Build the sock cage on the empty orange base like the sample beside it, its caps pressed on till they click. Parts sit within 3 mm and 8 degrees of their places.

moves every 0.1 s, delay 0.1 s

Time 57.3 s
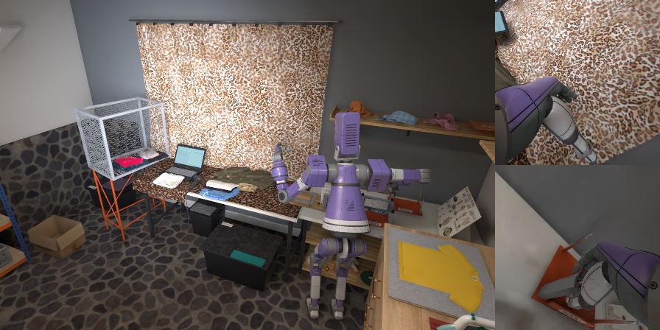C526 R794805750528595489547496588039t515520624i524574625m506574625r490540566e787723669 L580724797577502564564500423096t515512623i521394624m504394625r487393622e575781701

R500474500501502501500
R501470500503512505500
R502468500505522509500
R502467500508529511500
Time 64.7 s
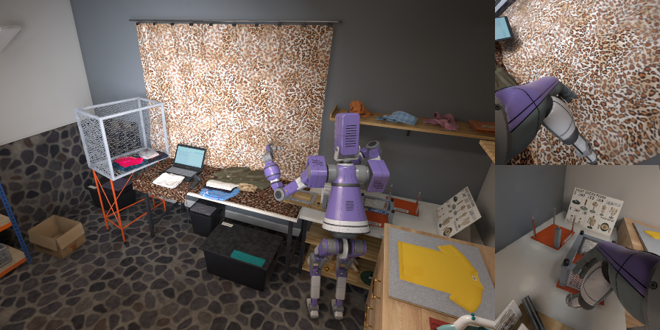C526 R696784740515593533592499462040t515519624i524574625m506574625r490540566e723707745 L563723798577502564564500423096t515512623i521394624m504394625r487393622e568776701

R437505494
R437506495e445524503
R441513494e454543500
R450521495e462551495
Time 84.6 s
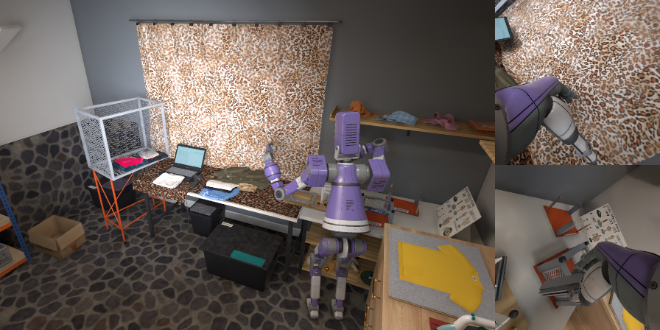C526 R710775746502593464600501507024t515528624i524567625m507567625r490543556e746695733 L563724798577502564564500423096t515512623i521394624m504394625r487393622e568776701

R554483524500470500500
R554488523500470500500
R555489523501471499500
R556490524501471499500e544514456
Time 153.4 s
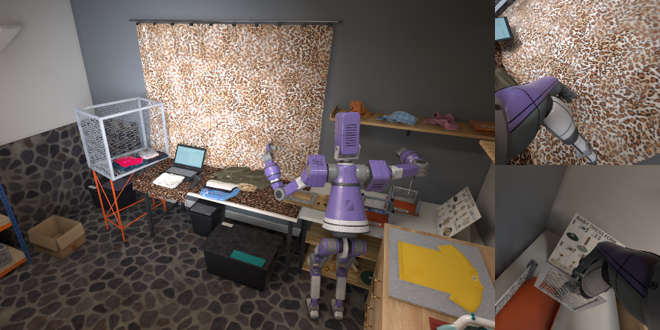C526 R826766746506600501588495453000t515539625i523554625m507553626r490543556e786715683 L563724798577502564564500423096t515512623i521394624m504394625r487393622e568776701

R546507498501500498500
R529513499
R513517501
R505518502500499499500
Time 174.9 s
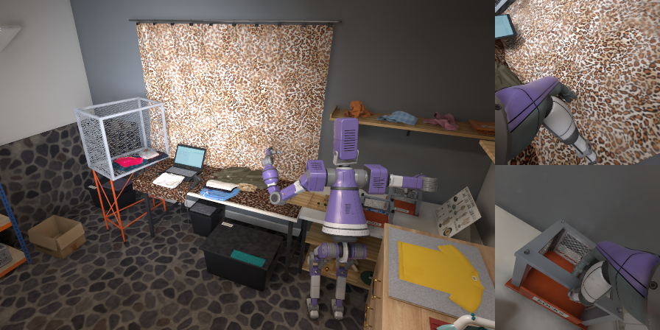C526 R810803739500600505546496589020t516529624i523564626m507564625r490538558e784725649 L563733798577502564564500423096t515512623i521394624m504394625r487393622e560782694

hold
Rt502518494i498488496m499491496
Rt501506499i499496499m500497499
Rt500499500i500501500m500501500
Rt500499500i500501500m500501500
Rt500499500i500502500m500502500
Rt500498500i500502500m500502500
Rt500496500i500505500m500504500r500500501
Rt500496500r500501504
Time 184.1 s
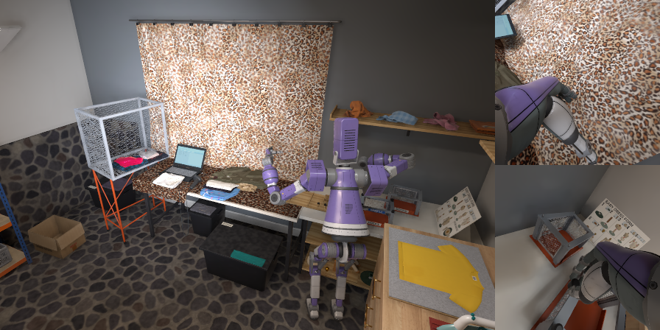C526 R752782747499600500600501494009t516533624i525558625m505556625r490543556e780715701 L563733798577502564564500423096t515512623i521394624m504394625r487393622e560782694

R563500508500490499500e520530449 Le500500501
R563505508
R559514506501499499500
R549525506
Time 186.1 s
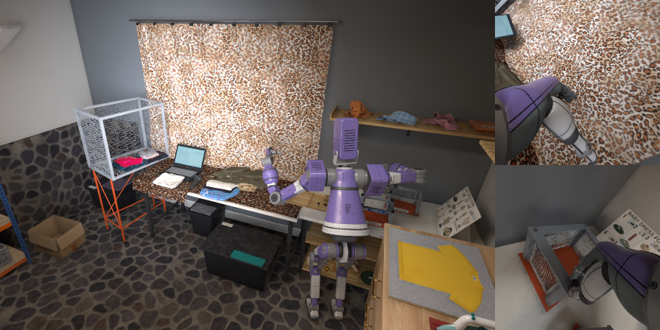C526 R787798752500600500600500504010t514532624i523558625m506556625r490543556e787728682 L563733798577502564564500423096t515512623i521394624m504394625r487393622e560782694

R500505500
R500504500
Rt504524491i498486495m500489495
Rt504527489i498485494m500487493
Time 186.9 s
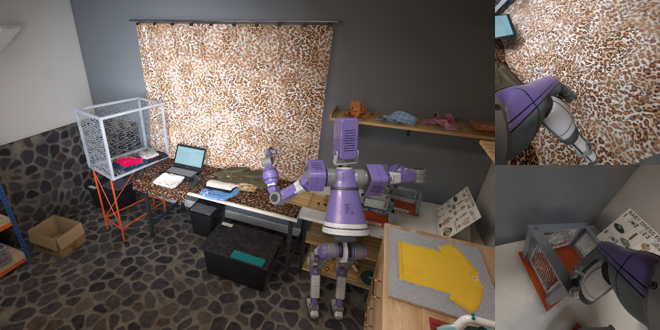C526 R787799751500600500600500504010t514532624i524558625m508556625r490543556e787728682 L563733798577502564564500423096t515512623i521394624m504394625r487393622e560782694

hold
hold
R500501501t506534485i496482492m497484491
R500503501t506535483i496481491m497483490
R500505500
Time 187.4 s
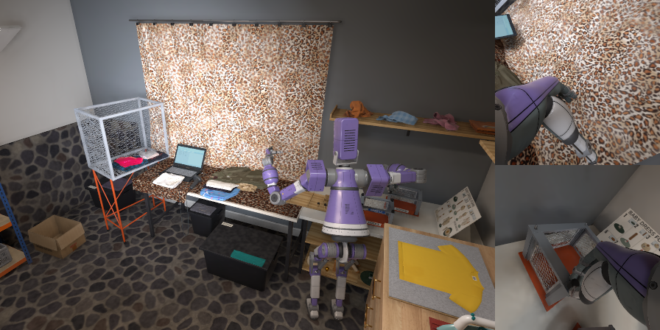C526 R787799752500600500600500504008t515533624i523558625m504555625r490543556e787728683 L563733798577502564564500423096t515512623i521394624m504394625r487393622e560782694

R500507500
R500508501
R500509502
R500510502
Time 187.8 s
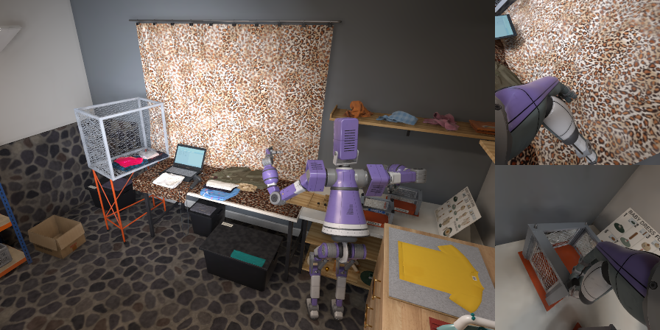C526 R787800751500600500600500503008t515533624i525557625m507555624r490543556e787728683 L563732798577502564564500423096t515512623i521394624m504394625r487393622e560782694

R500511502t505535483i495483492
R500512502
R500501502
hold
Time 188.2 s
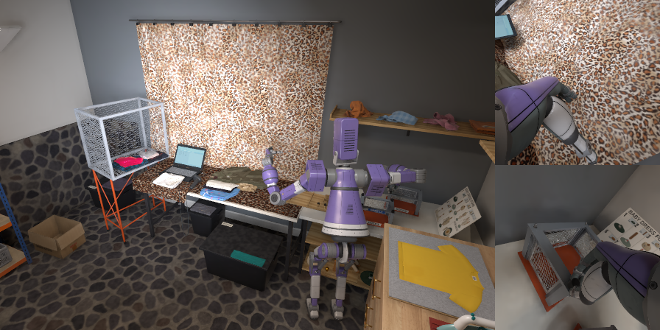C526 R788800751500600501600500504008t514533624i522558625m507554623r490543556e787728683 L563732797577502564564500423096t515512623i521394624m504394625r487393622e560782694

hold
hold
hold
hold
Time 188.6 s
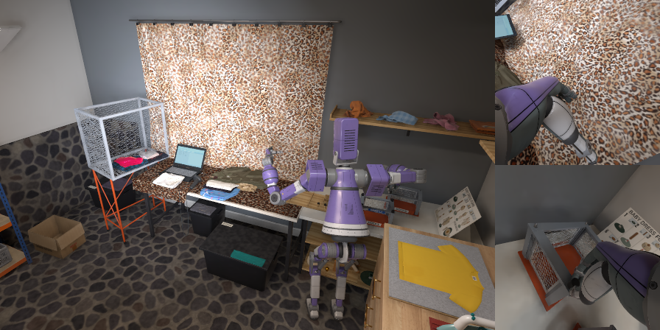C526 R788800751500600500600500504008t514532624i521558625m507554623r490543556e787728683 L563732798577502564564500423096t515512623i521394624m504394625r487393622e560782694

R500500501500500500500
hold
hold
hold
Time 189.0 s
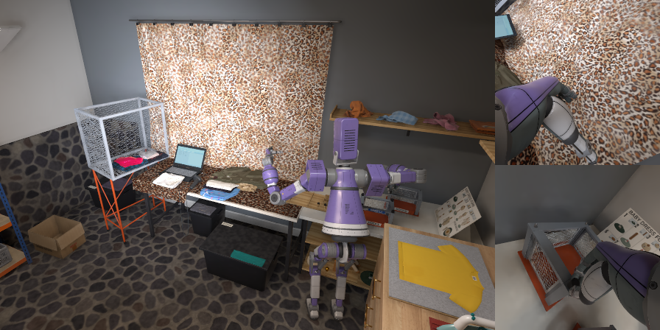C526 R788800751500600500600500504008t515532624i521558625m507554623r490543556e787728683 L563733798577502564564500423096t515512623i521394624m504394625r487393622e560782694

R500500500500500500500
hold
hold
Rt503535483i499481492m498486493
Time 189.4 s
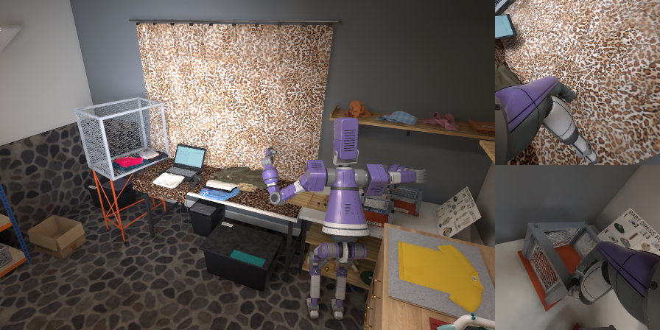C526 R788800751500600499600500504008t515532624i521558625m507553623r490543556e787728683 L563733798577502564564500423096t515512623i521394624m504394625r487393622e560782694

Rt502527489i499485495m498490495
R500501501t500510497i499495498m499496498
R500501502t500499500i498501500m501501500
Rt500499500i499501500m502502500
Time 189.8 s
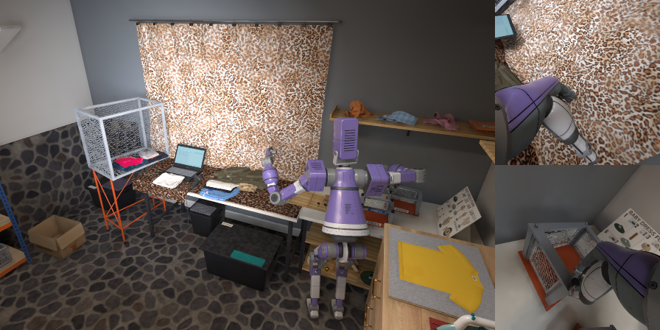C526 R788800751500600500600500504009t515532624i522559625m506553623r490543556e787728683 L563733798577502564564500423096t515512623i521394624m504394625r487393622e560782694

R500501501501500501500t500499500i499502500m501502500
Rt500499500i499503500m500503500
R499501502500500500500t500496500i500507500m500509501r500499502
Rt500491500i501512500m500517502r500499505
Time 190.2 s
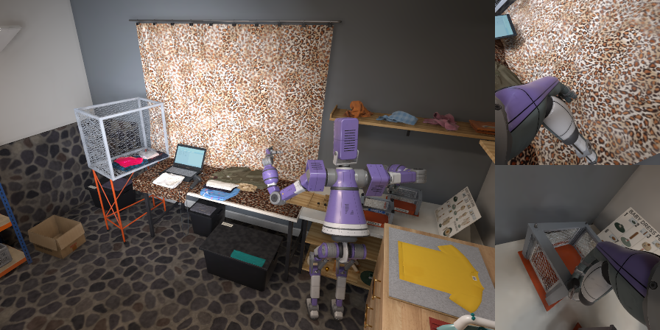C526 R787800751500600500600500504014t515529624i521561625m507556623r490543556e787728683 L563733798577502564564500423096t515512623i521394624m504394625r487393622e560782694

R500501501t500494500i502513500m500517502r500499505
Ri503511500m500508501r500499506
Ri502504500m500501500r500499505
Rt500501500i501497500r500499504
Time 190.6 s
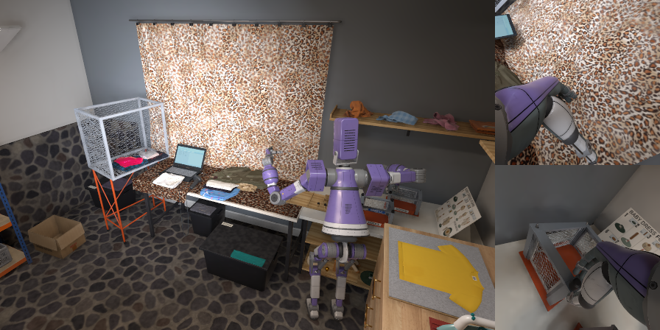C526 R787800752500600500600500504036t515523624i524575625m507572625r490541563e787728683 L563733798577502564564500423096t515512623i521394624m504394625r487393622e560782694

Ri500495501m499499501
Rr500500501
R500499500
R500491500
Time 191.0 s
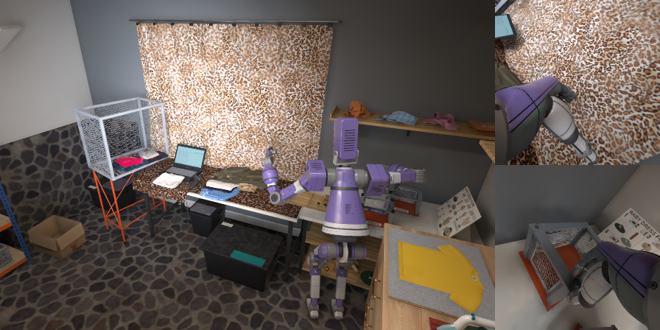C526 R787800752500600500600500504032t515523624i524571626m506570625r490540566e787728683 L563733798577502564564500423096t515512623i521394624m504394625r487393622e560782694

R500479500
R496466499
R489457499
R474458499
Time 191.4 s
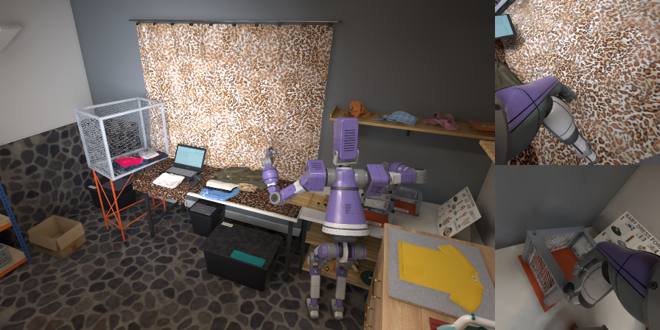C526 R786789751500600500600500503032t515523624i524571626m506571626r490540566e787727680 L563733798577502564564500423096t515512623i521394624m504394625r487393622e560782694

R457467498
R444481497500502500500
R438497496501503500500
R438509495502505500500e486487544
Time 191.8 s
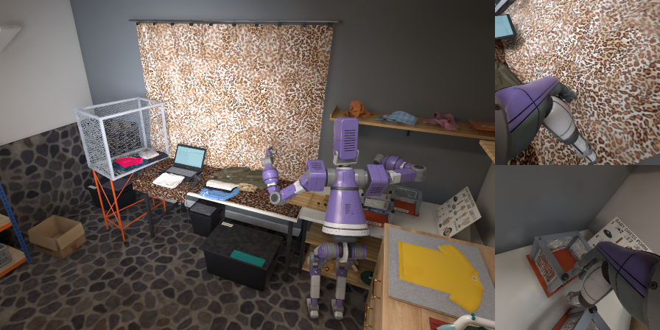C526 R767777750500600501600500502032t515524624i524571626m506571626r490540566e785723691 L563733798577502564564500423096t515512623i521394624m504394625r487393622e560782694

R436516495504508500500e481488552
R438521495505510501500e473488556
R439524495505510501500e464487559
R439526495505511500500e453488563
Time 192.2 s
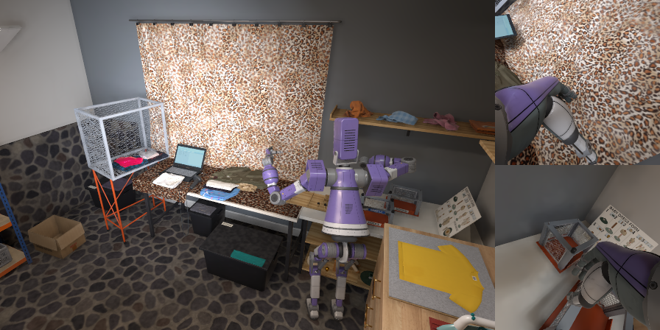C526 R740784748501600508599500490032t515524624i524571626m506571626r490540566e773717715 L563732798577502564564500423096t515512623i521394624m504394625r487393622e560782694

R441526495505512499500e447499560
R441527495506513499500e439505555
R440529495506513499500e435510548
R441527495506512499500e435516538
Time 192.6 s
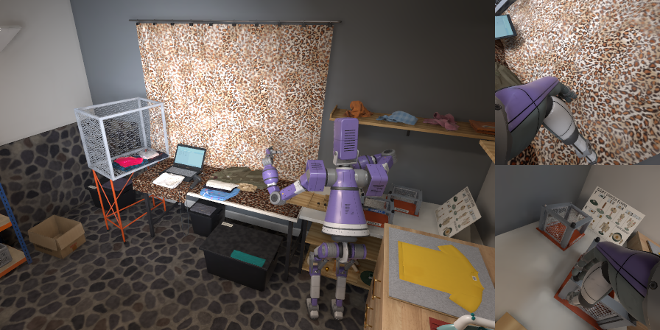C526 R714796746506598517596499472032t515524624i524571626m506571626r490540566e747718739 L563733798577502564564500423096t515512623i521394624m504394625r487393622e560782694

R441527495505512499500e436523529
R442528495505511499500
R441527496505510499500
R445528496504508498500
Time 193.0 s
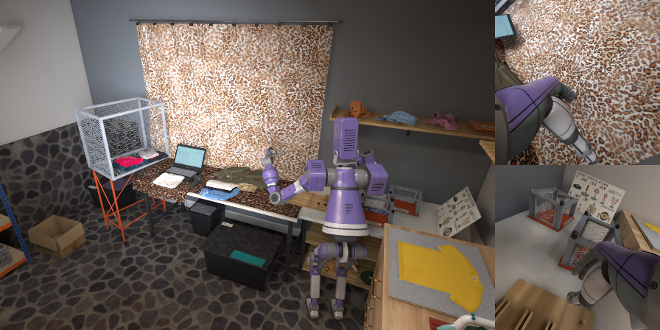C526 R688807744512597523590500456032t515524624i524571626m506571626r490540566e719730748 L563733798577502564564500423096t515512623i521394624m504394625r487393622e560782694

R449528497504507499500e449534500
R465524497503505500500e469533496
R481518498501502500500e486529494
R492511500e495518496
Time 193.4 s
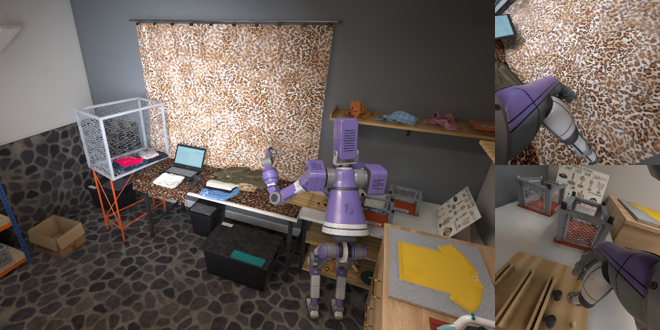C526 R670818742516595526585500447032t515524624i524571626m506571626r490540566e703744747 L563733798577502564564500423096t515512623i521394624m504394625r487393622e559782694

hold
hold
hold
R506502508
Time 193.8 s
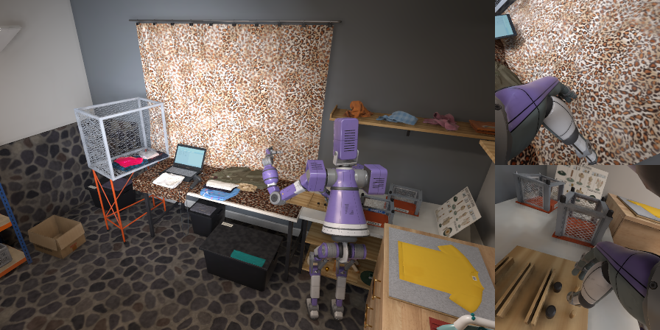C526 R668820743516595526585500447032t515524624i524571626m506571626r490540566e703746747 L563733798577502564564500423096t515512623i521394624m504394625r487393622e559782694

R512506516
R512513516500501500500
R510520512
R505523506
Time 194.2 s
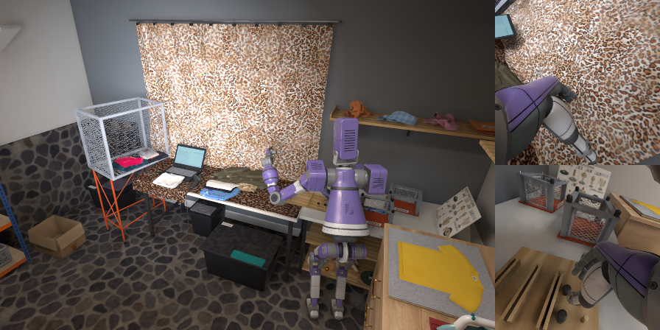C526 R673824748516595526584500447032t515524624i524571626m506571626r490540566e706748747 L563733798577502564564500423096t515512623i521394624m504394625r487393622e559782694

R501521502
R500513500
hold
hold
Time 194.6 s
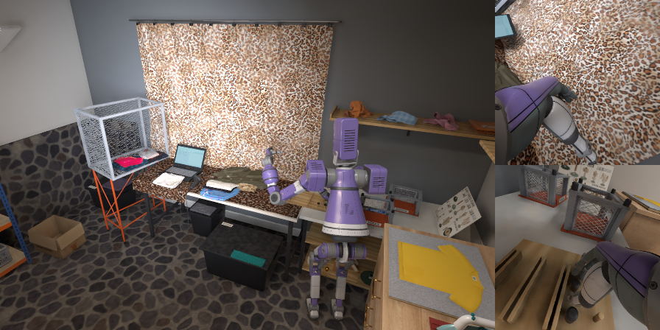C526 R673832749517595526585500447032t515524624i524571626m506570626r490540566e705751746 L563733798577502564564500423096t515512623i521394624m504394625r487393622e559782694

hold
Rt500504500i500493499m501494499
hold
Ri500494500m500495500
Rt500503500i500496500m500496500
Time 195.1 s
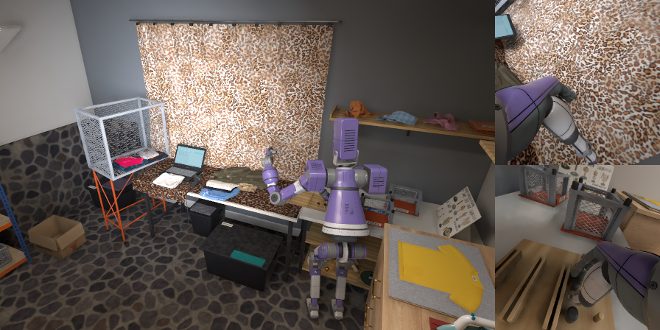C526 R673832749516595526585500447023t515527624i524564625m507565625r490540566e705751746 L563733798577502564564500423096t515512623i521394624m504394625r487393622e559782694

Rt500503500i500495500m500496500
Rt500504500i500494500m500495500
Rt500504500i500495500m500495500
Rt500501500i500494500m500495500
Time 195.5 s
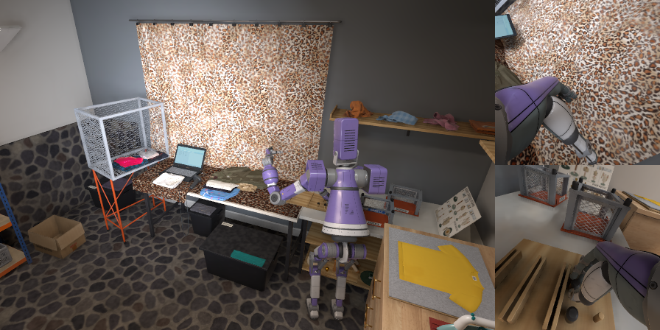C526 R673832749516595526585500447014t515530624i524559626m506560625r490540566e705751746 L563733798577502564564500423096t515512623i521394624m504394625r487393622e559782694

Rt500504499i499497499m500498499
Rt501516495i498493497m499494497r500500498
R500501500t503526490i497490495m499491494r500500497
Rt504528489i497487495m499488494r500500497
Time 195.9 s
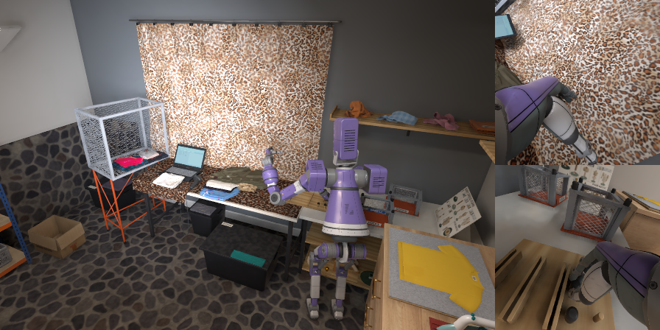C526 R673832749516595526585500447011t515531624i524557625m506558625r490541565e705751746 L563733798577502564564500423096t515512623i521394624m504394625r487393622e559782694

Rr500500497
Rt503526490i497486494r500500497
R500495500m500487494
R500487500t502518494i498490496m500490496r500501497
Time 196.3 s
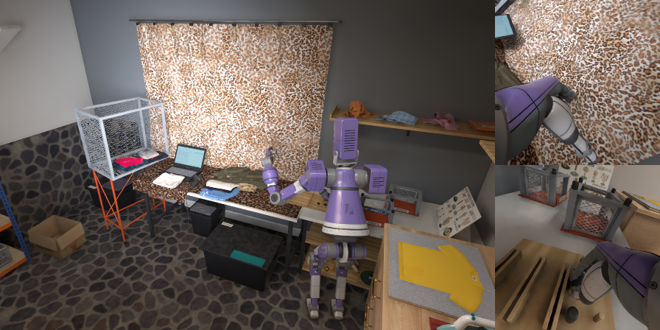C526 R673831749516595526585500447010t515533624i523557625m506559625r490541561e705750746 L563733798577502564564500423096t515512623i521394624m504394625r487393622e559782694

R500478500m500491496
R501473500r500501497
R508467501t502518494
R520459502
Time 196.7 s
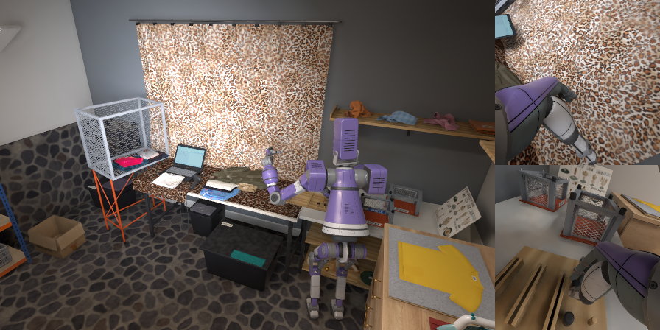C526 R674821749516595526585500447010t515532624i523557625m507559625r490542557e709743748 L563733798577502564564500423096t515512623i521394624m504394625r487393622e559782694

R533458502500499500500t502520493m499490495r500501499e532458503
R544462503t502523492i498489496m499489495e539453499
R552469503t503525490i498487495m499487494e543454493
R558475503t503526490e550461486
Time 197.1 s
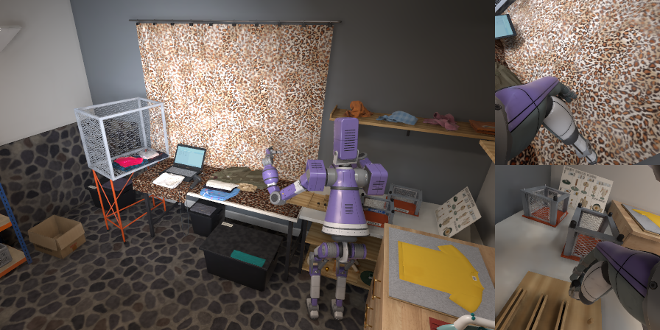C526 R690804751515595527585501448010t515532624i523557625m506559625r490543556e726724747 L563733798577502564564500423096t515512623i521394624m504394625r487393622e560782694

R560478504e552471480
R560483504500499499500m499486493
R561486504500499499500
R562487504
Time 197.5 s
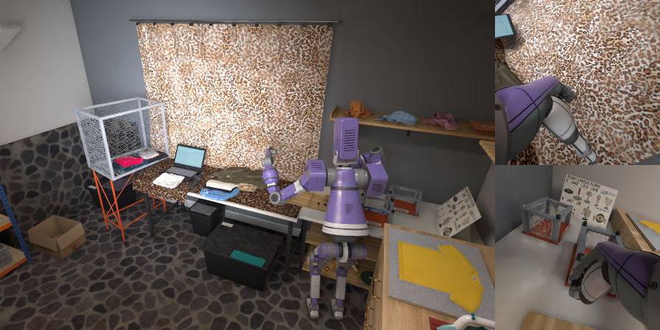C526 R716795752515595527586501449010t515533624i524556625m507559625r490543556e750714736 L563733798577502564564500423096t515512623i521394624m504394625r487393622e560782694

R562489504
R563490504500499499500
R562492504
R562492504
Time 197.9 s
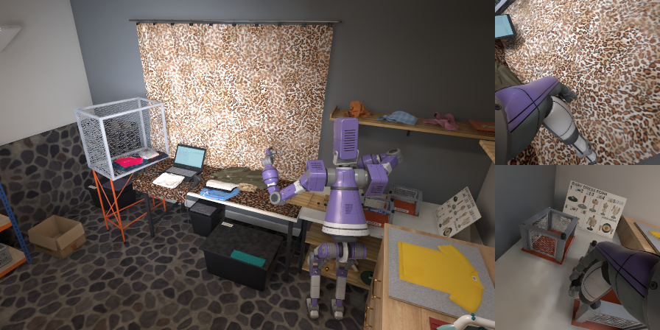C526 R743790754515595527586501449010t515532624i524556625m507559625r490543556e770713717 L563733798577502564564500423096t515512623i521394624m504394625r487393622e560782694

R563492505500499499500e532512452
R562493505e527520454
R563492505e521522458
R563492505501499499500
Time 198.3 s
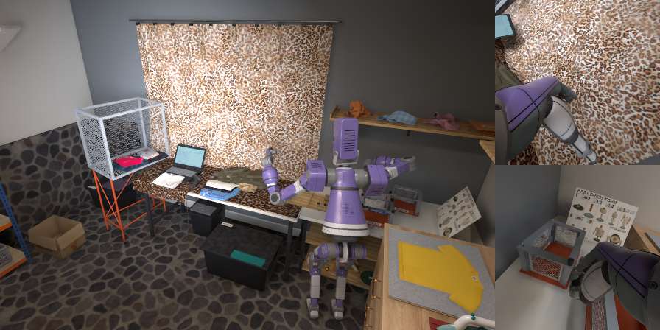C526 R771787756515595526587501450010t515532624i524556625m507559625r490543556e783720697 L563732798577502564564500423096t515512623i521394624m504394625r487393622e560782694

R564492505
R564491505
R564492505
R564492505500499499500
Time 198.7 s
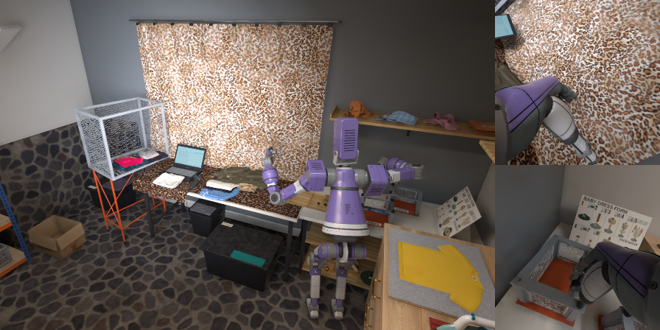C526 R798784758514595527587501451010t515532624i524556625m507559625r490543556e786725686 L563733798577502564564500423096t515512623i521394624m504394625r487393622e560782694

R564494506
R565496506
R563499506501499499500
R564503506
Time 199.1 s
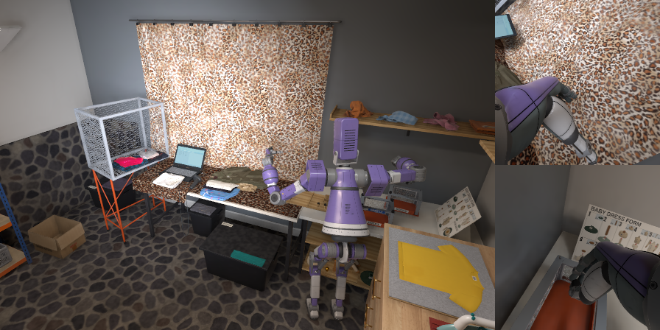C526 R826782760514595526588501452010t515532624i524556625m507559625r490543556e786725686 L563733798577502564564500423096t515512623i521394624m504394625r487393622e560782694

R557512506
R548523505
R534528504
R516525504
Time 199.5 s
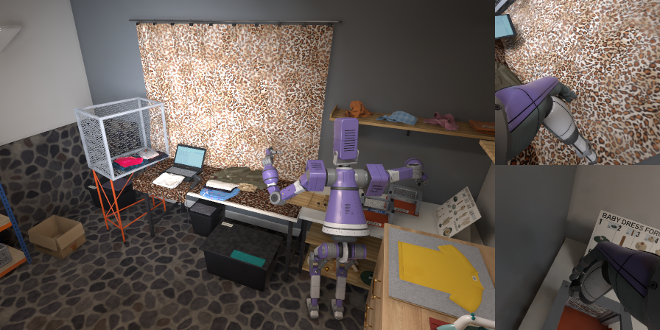C526 R850789761514595527588501453010t515532624i524556625m507559625r490543556e783727698 L563733798577502564564500423096t515512623i521394624m504394625r487393622e560782694

R504517503
R500508502501500499500
hold
hold
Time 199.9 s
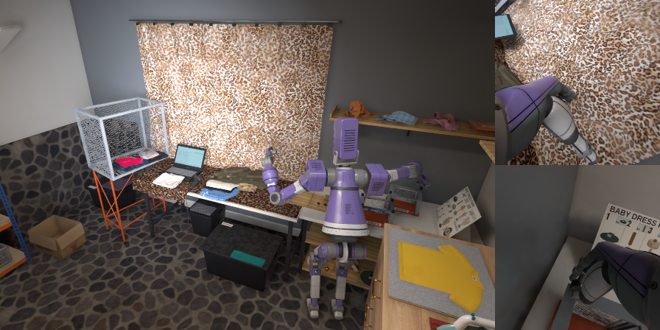C526 R852795762514595527588500453010t515532624i524556625m507559625r490543556e782729700 L563733798577502564564500423096t515512623i521394624m504394625r487393622e560782694

hold
Rt504526489i497488495
R499500501
R499500502
hold
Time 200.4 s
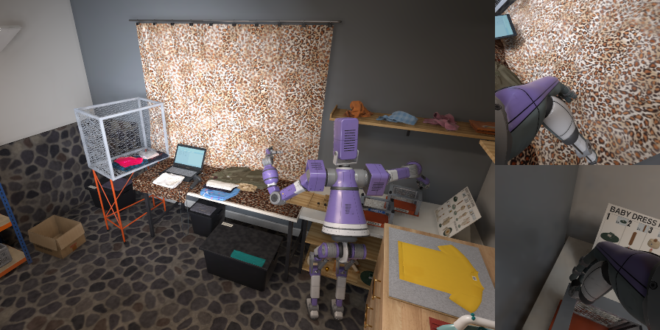C526 R852795763515595528588500453010t515533624i524556625m507559625r490543556e782729701 L563733798577502564564500423096t515512623i521394624m504394625r487393622e560782694

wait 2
R501500499
R501500498
R501501498t504525490m498485492
R501502499
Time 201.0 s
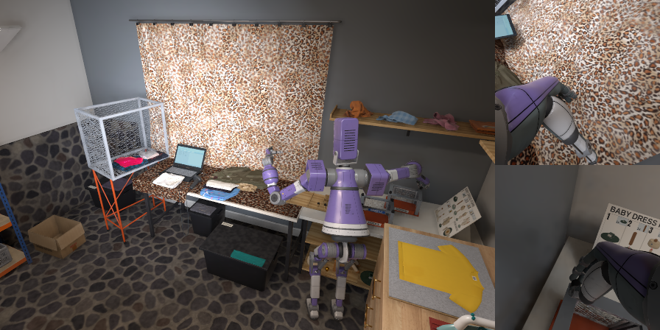C526 R852795762515595528588500453010t515533624i524556625m507559625r490543556e782729700 L563733798577502564564500423096t515512623i521394624m504394625r487393622e560782694

R500504500
R500505500t503522492i498489496m499487494
R500505500t502517494i498492497m499489495
R500504500
